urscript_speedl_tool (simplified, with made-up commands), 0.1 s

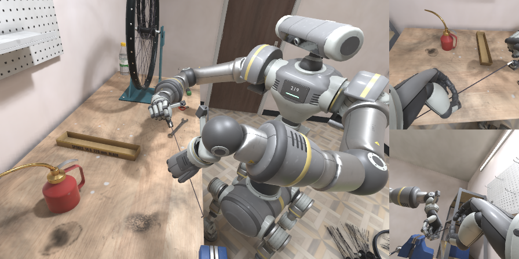R -31 316 508, 36 34 -87, -23 -87 -43, 4, tips 14 27 90, 15 52 92, 5 36 62, -8 34 55, -18 33 50. L 22 368 398, 20 74 64, 86 -45 25, 0, tips 15 -33 90, 16 -43 92, 6 -37 57, -8 -34 51, -18 -34 47. Camera 1413, 7 54 84, 99 -13 0

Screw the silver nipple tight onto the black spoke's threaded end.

right: speedl(in_tool([0.009, 0.002, 0.001, 0.01, 0.02, -1.98]), a=5)
right: rq_move(241)
right: set_thumb([0.000, 0.000, 0.000])
right: set_index([0.000, 0.000, 0.000])
right: set_middle([0.000, 0.000, 0.000])
right: set_ring([0.000, 0.000, 0.000])
right: set_little([0.000, 0.000, 0.000])
left: speedl(in_tool([0.000, 0.000, 0.000, 0.00, 0.00, 0.00]), a=5)
left: rq_move(255)
left: set_thumb([0.000, 0.000, 0.000])
left: set_index([0.000, 0.000, 0.000])
left: set_middle([0.000, 0.000, 0.000])
left: set_ring([0.000, 0.000, 0.000])
left: set_little([0.000, 0.000, 0.000])
